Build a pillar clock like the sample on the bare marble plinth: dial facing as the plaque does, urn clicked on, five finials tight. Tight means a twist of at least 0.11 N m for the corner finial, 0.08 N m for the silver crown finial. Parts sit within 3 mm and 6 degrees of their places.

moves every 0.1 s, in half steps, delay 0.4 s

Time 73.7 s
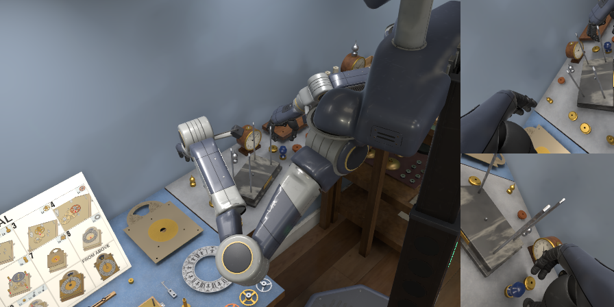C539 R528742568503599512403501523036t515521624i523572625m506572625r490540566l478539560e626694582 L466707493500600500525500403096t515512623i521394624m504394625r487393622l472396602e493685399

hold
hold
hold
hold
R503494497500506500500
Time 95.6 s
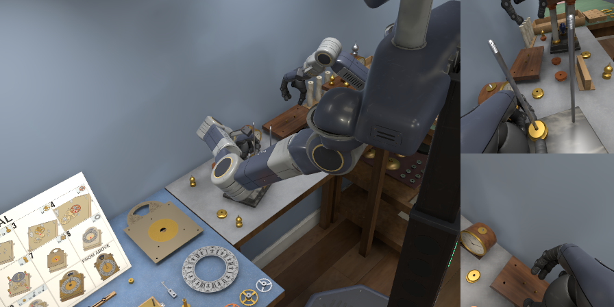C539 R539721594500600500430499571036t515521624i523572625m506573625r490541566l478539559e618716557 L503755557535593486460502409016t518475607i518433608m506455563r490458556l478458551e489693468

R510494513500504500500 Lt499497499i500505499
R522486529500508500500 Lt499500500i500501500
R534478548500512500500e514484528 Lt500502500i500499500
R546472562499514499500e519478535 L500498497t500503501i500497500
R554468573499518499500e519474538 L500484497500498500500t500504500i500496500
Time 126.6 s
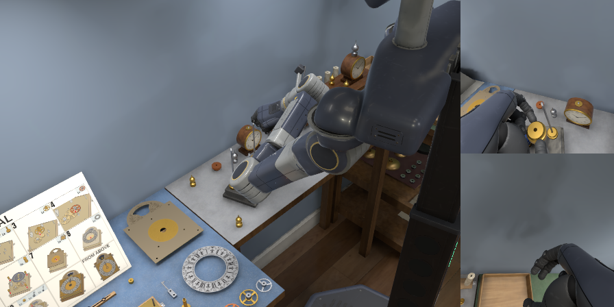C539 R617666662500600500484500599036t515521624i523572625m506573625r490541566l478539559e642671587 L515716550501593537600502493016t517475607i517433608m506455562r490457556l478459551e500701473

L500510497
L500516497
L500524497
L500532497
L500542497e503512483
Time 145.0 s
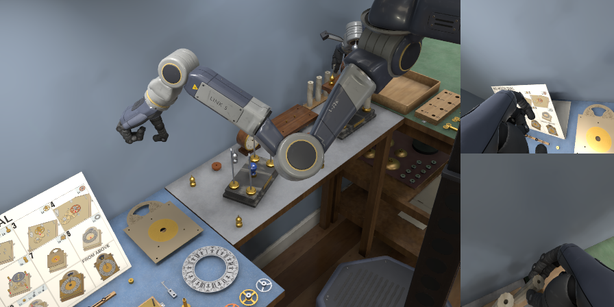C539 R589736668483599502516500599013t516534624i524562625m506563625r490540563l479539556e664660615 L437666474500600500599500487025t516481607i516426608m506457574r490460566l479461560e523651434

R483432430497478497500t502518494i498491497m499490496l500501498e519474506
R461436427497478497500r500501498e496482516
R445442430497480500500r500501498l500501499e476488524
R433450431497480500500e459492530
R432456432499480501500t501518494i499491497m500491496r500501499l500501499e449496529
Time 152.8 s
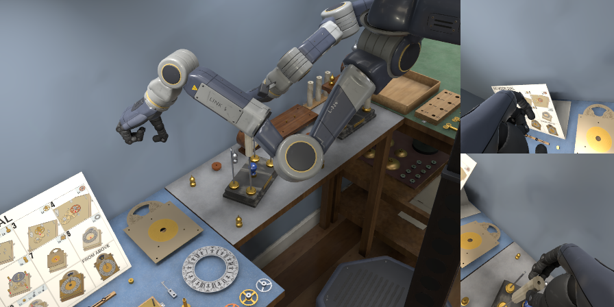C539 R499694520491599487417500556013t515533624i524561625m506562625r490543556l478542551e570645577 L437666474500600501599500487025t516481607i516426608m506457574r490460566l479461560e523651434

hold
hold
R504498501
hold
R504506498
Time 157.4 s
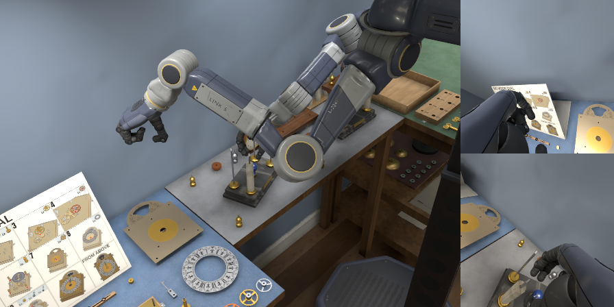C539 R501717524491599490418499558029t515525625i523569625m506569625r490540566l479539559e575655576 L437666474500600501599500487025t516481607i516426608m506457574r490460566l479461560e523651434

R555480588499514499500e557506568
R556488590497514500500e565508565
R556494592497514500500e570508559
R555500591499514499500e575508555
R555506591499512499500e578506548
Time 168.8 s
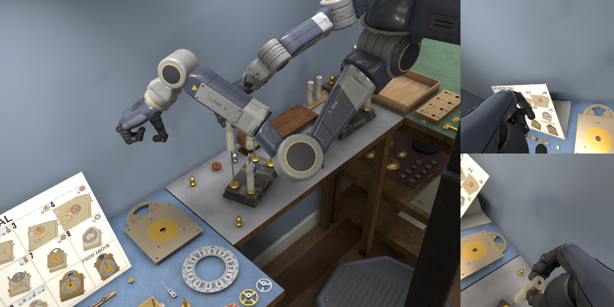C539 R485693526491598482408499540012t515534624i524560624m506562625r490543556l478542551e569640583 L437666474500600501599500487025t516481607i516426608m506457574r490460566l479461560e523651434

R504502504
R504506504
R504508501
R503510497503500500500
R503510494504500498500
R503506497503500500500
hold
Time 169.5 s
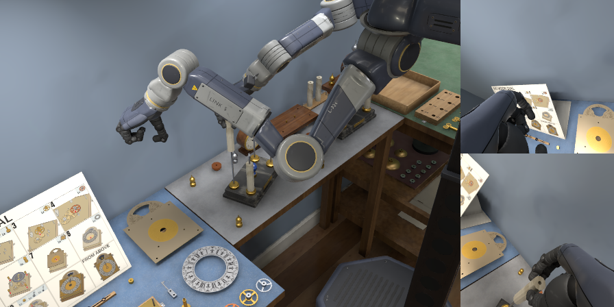C539 R486694527491598482408499540012t515534624i524560624m506562625r490543556l478542551e570641583 L437666474500600501599500487025t516481607i516426608m506457574r490460566l479461560e523651434

R504498501
hold
R503498500
R503504497503500500500
R503514497e495498487
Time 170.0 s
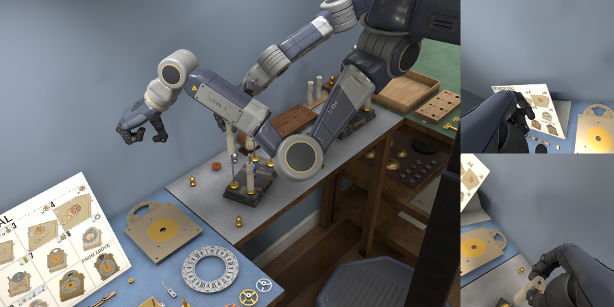C539 R485697526491598484408498540012t515534624i524560624m506562625r490543556l478542551e569642581 L437666474500600501599500487025t516481607i516426608m506457574r490460566l479461560e523651434

R503522497e497502489
R504528498e500508489
R504538501
R504548501
R504558501
R503564500
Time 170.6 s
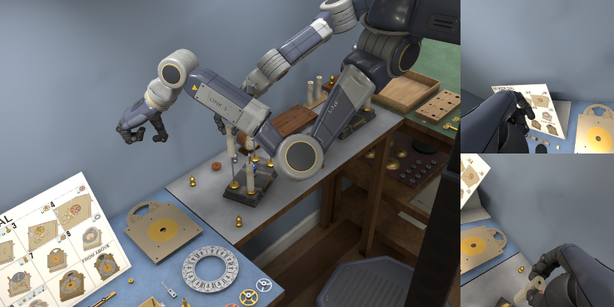C539 R485700526492599485409498540012t515534624i524560624m506562625r490543556l478542551e569642580 L437666474500600501599500487025t516481607i516426608m506457574r490460566l479461560e523651434

R503562500
R503556500
R503546500e500512476
R503538503e498506482
R504526501e499506486
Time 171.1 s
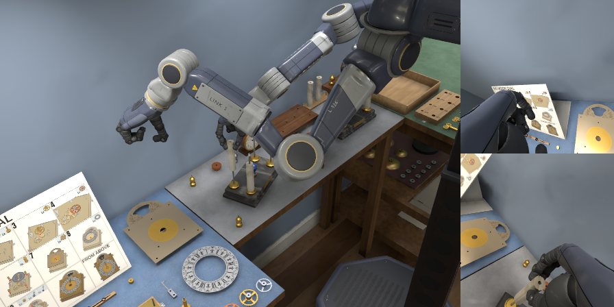C539 R485715526492599485408498540012t515534624i524560624m506562625r490543556l478542551e571648576 L437666474500600500599500487025t516481607i516426608m506457574r490460566l479461560e523651434

R503516500t503521492i498489496m500487494e502506486
R503506500
hold
hold
Rt501511496i499495498m500493497
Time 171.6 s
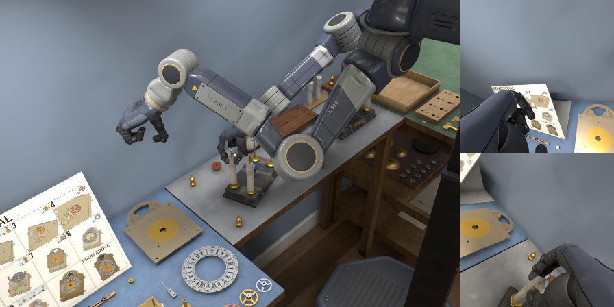C539 R485727526492599485408498540012t515534624i524560624m506562625r490543556l478542551e572652571 L437666474500600501599500487025t516481607i516426608m506457574r490460566l479461560e523651434

Rt499500500i499500500m500499500
Rt500499500i500502500m500502500
Rt500498500i500503500m500503500
Rt500497500i500504500m500504500
Rt500494500i500505500m500505500r500499502l500499501
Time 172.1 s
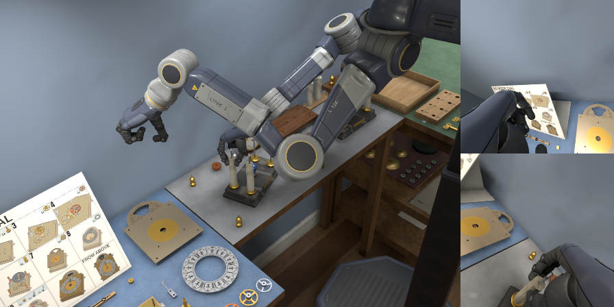C539 R485728526492599485409498540013t515533624i524560624m507562625r490543556l478542551e572652570 L437666474500600501599500487025t516481607i516426608m506457574r490460566l479461560e523651434

Ri500505501r500500504l500500503
Rm500501500r500498506l500499503
Rr500499503l501498506
Ri500501500r500500502
Rr500500502l500500503
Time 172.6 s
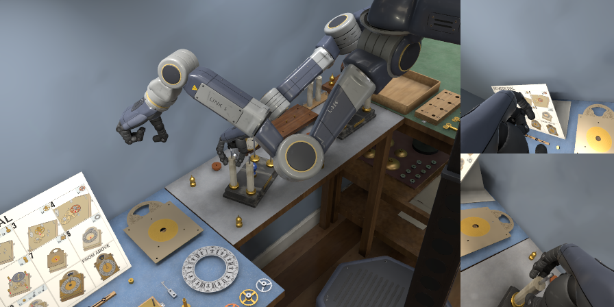C539 R485728525492599485408498540025t515527624i524565624m507568625r490542557l478541552e572652570 L437666474500600501599500487025t516481607i516426608m506457574r490460566l479461560e523651434

R504496501l500500502
R504490501r500500502
R501478501r500500502
R504468501
R506466503r500499501
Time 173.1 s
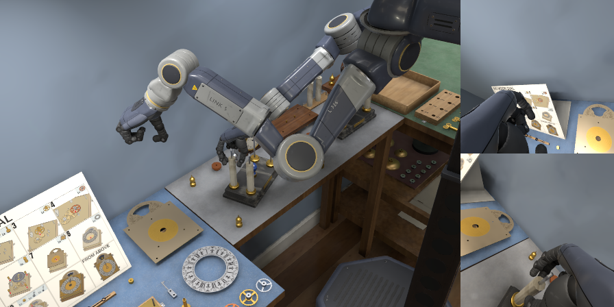C539 R485728525492599485408498540028t515525624i524568625m507568625r490541563l478540558e572652570 L437666474500600501599500487025t516481607i516426608m506457574r490460566l479461560e523651434

R509464517503496500500r500499501
R519462539504492498500
R530462562506488497500e516486577
R540462578507484498500
R549462583507480498500
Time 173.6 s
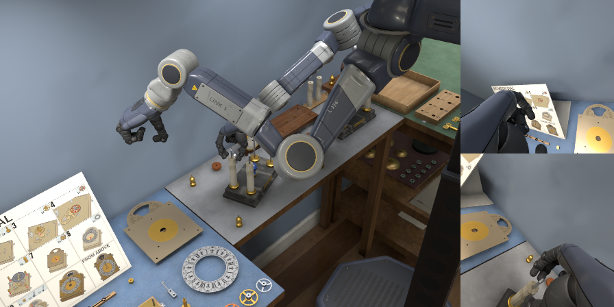C539 R486722526492599486408498540028t515525624i524568625m507568625r490541565l478539559e572651573 L437666474500600501599500487025t516481607i516426608m506457574r490460566l479461560e523651434

R556464584507478498500e551486595
R562468584507478498500e558482591
R566474582507478498500e565480586
R567480581504478498500e571482579
R567486583504478498500e577478573
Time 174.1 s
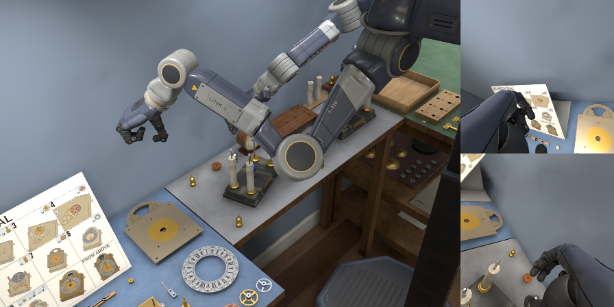C539 R495711545494599491404497526028t515525624i524568625m507568625r490540566l478539559e579648595 L437666474500600501599500487025t516481607i516426608m506457574r490460566l479461560e523651434

R567492586506478500500e581472566
R567498586506478500500e583470557
R565502586504480498500e581462550
R565502586503480500500e578456542
R565502586503478500500e575444536
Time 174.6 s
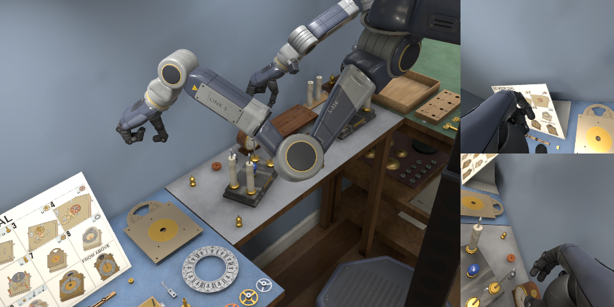C539 R512706568496600496400496506028t515525624i524568625m507568625r490540566l478539559e598643619 L437666474500600501599500487025t516481607i516426608m506457574r490460566l479461560e523651434

R565500586503478500500
R563500585501478499500
R563500585501478499500
R563500585503480500500
R566502582503478500500
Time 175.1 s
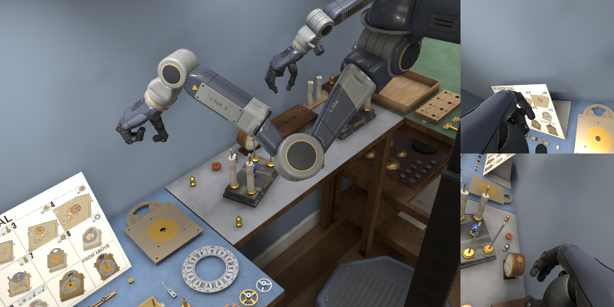C539 R530706592496600499401496485028t515525624i524568625m507568625r490540566l478539559e621632632 L437666474500600501599500487025t516481607i516426608m506457574r490460566l479461560e523651434

R567506581503476500500
R566510582504478501500e567548483
R563520582507480504500e553544481
R559530581509482505500e543550477
R556542578509484508500e534550474
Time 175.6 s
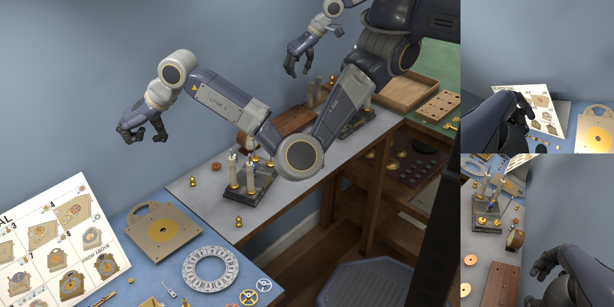C539 R547707616496600500406497466028t515525624i524568625m507568625r490540566l478539559e642626635 L437666474500600501599500487025t516481607i516426608m506457574r490460566l479461560e523651434

R551554574512488511500e524552473
R545562566515492514500e517554472
R538566556515496514500
R529560545513498509500
R518548528510500507500
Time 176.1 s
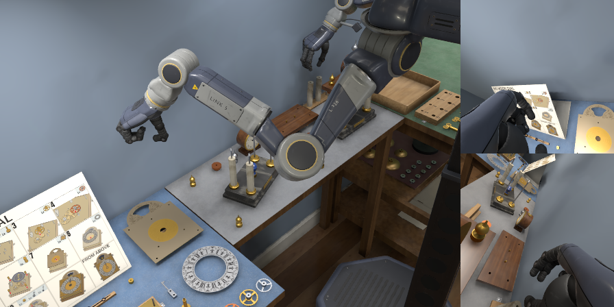C539 R563715639490599506413494450028t515525624i524568625m507568625r490540566l478539559e658639629 L437666474500600501599500487025t516481607i516426608m506457574r490460566l479461560e523651434

R508532512
R504514504501500501500
hold
R501498499
hold
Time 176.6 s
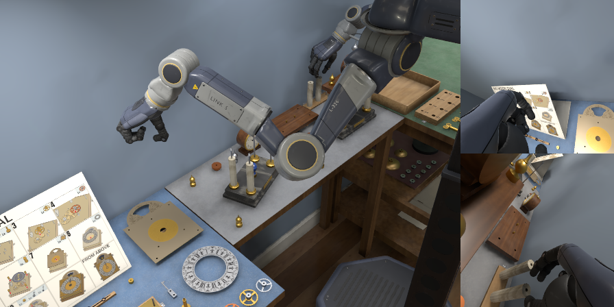C539 R570731651480597516415491448028t515525624i524568625m507568625r490540566l478539559e660653621 L437666474500600500599500487025t516481607i516426608m506457574r490460566l479461560e523651434

hold
hold
R501498499
hold
R501498499
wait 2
R501508499
R501518499
R501524499
R501524501e484508499
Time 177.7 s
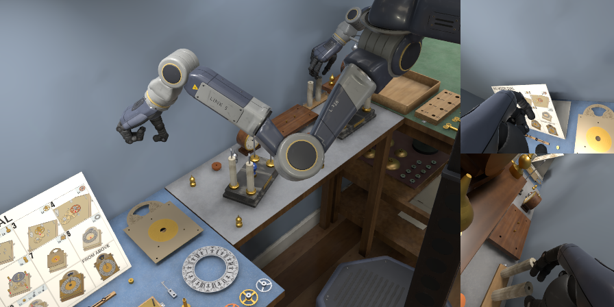C539 R570732652480597516415491447028t515525624i524568625m507568625r490540566l478539559e660654620 L437666474500600500599500487025t516481607i516426608m506457574r490460566l479461560e523651434

R501522499e486506501
R501516499
R501508499
Rm500501500
hold
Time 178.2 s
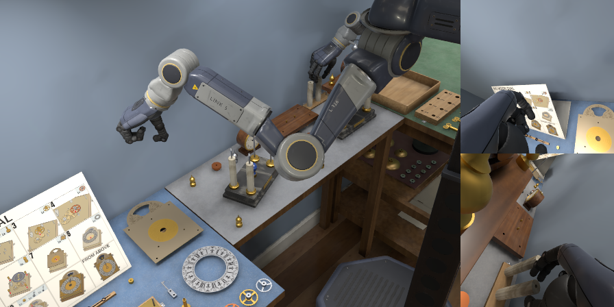C539 R570736652480597516415491447028t515525624i524568625m507568625r490540566l478539559e657657620 L437666474500600500599500487025t516481607i516426608m506457574r490460566l479461560e523651434

hold
R503498500t500504500i500495500m500496500
hold
Rt500504500i500495500m500496500
Rt500503500i500495500m500496500
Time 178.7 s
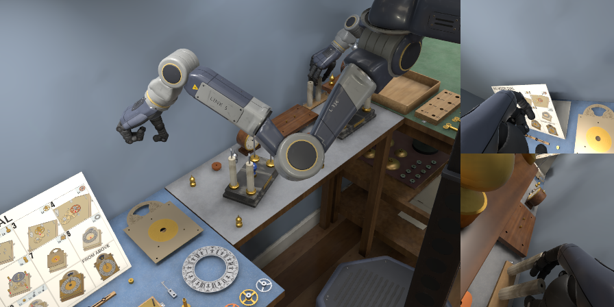C539 R570739652480597516415491447029t515525624i524568625m507569625r490540566l478539559e656658619 L437666474500600500599500487025t516481607i516426608m506457574r490460566l479461560e523651434

Rt500503500m500496500
Rt500503500m500496500
Rt501505499i499497499m500499499
Rt502515495i498493497m499495497r500500498l501500498
Rt503523492i498489496m499491496r500500497
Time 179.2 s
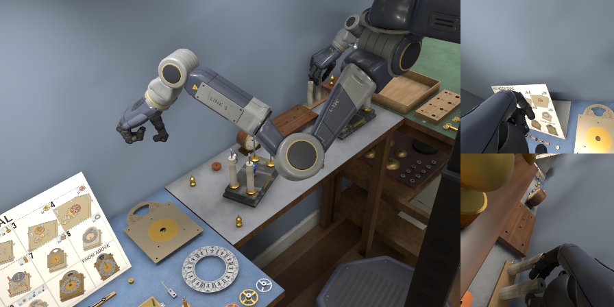C539 R570739652480597516415491447019t515529624i524562625m507564625r490540566l478539559e656658619 L437666474500600500599500487025t516481607i516426608m506457574r490460566l479461560e523651434

Rt502523492i498489496m499490496l501501497
R501490499t502523491i498487495r500500497
R501478499t502524491i498485495m500488495r500500497l501500498
R503468497l500500498
R504462493500498500500r500500497l500500498
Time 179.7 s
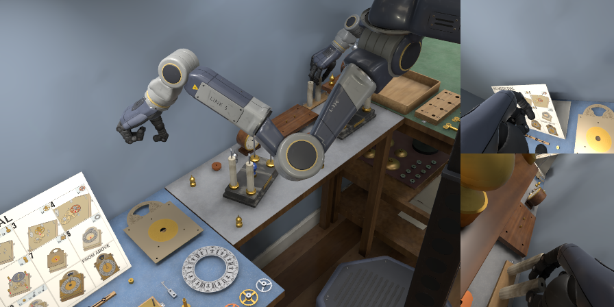C539 R570739652480597516415491447013t515532624i524561625m506561624r490540563l479539557e656658619 L437666474500600500599500487025t516481607i516426608m506457574r490460566l479461560e523651434

R505456480
R507450460500498500500i496489496r500501497l500501498e536470506
R505442442t503521492i497490496m499490495l500501498e541462505
R501432428499496501500t502519493i497491496m499491496r500501498l500501498e540458504
R492428422t502517494i498491497m499492497r500501499e531454507
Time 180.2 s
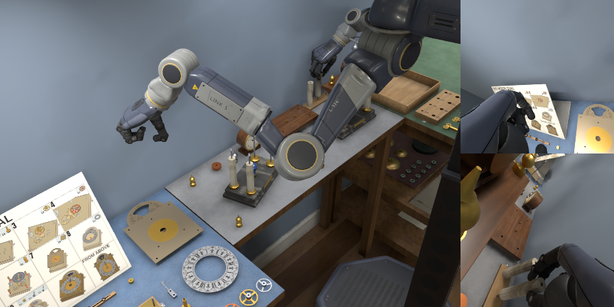C539 R570732651480597516416492447012t515532624i525559625m507561625r490540560l479540554e659655620 L437666474500600500599500487025t516481607i516426608m506457574r490460566l479461560e523651434

R482430421m500492497r500501499l500501499e512452516
R468436422500498500500t502518494r500501499e495452523
R457446420t502517494r499501499e472452531
R448456417e453452536
R444466416499500501500e436456537
